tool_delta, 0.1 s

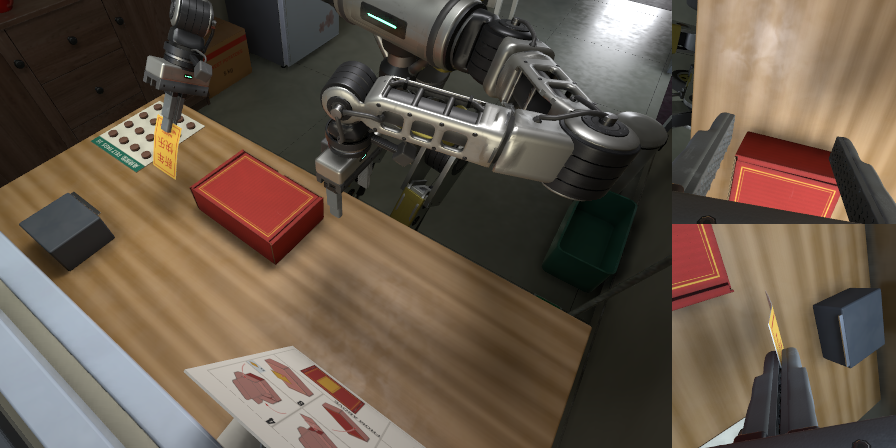R -331 494 627, -35 82 -45, -50 -57 -65, 0. L 29 496 445, 4 100 5, -61 7 -79, 70. Base. Camera 699, 1 79 61, 100 -1 0

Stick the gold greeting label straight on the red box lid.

R524463476504500500501 L500500500 B500500500
